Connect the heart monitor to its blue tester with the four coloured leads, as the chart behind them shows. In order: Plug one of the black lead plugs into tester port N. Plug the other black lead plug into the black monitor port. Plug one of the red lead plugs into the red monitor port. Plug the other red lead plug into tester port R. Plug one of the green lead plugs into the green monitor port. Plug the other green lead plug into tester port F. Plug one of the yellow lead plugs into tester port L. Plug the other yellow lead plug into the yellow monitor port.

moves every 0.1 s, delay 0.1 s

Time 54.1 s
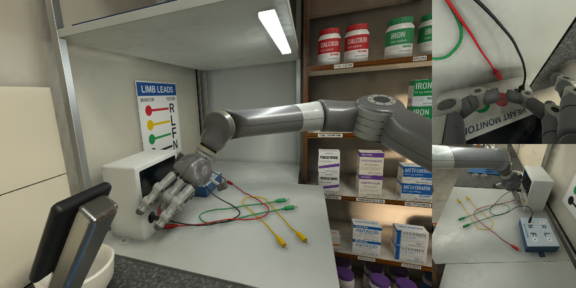C511 R462575401442580485474465410009t500481659i530595676m500513661r470595676e600519399

R506505494t500501499i500517491r500517491e509501503
R504504496499501500500i500517490m500501500r500517490
Ri500516489r500515490
R500500500500500500500i500514490r500513490
Rt500501500i500510492r500511492
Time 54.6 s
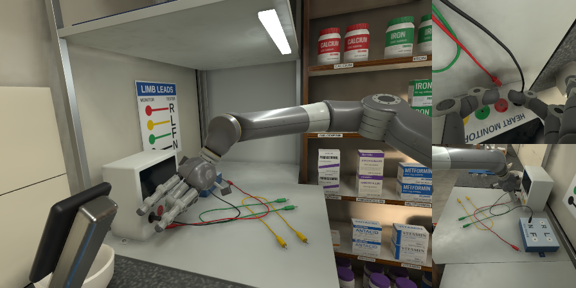C511 R465577399441580486472464411013t500480658i530617663m500517661r470616664e604519400

R501500500501499500500t500496500m500504500
R504500502504495499500t500495500i500503497m500506500
R508500504508489498500t500495500r500501499
R511503505511484498500
R511506505512481497500i500504496
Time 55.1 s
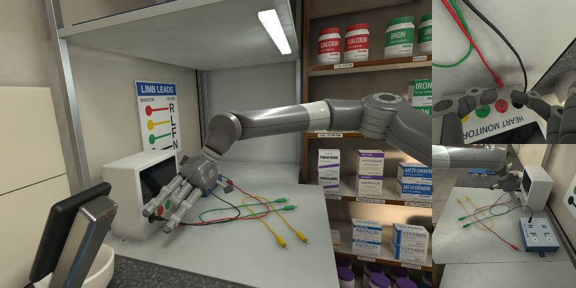C511 R467577400444582486483472405022t500476658i530622659m500522661r470624657e604518400

R505510503510483497500
R497513500507488498500
R492514499504493498500
R490511499503496499500
R489509498
